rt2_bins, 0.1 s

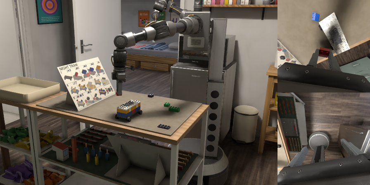R 404 -216 351, 0 0 -100, 0 -100 0, 110. L 451 715 159, 6 -4 -100, -49 87 -6, 31. Base. Camera -14 2231 637, 21 -93 -29, -97 -22 0

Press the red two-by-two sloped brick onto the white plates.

0 128 128 128 128 128 128 0 121 138 126 128 131 159 207 128 128 128
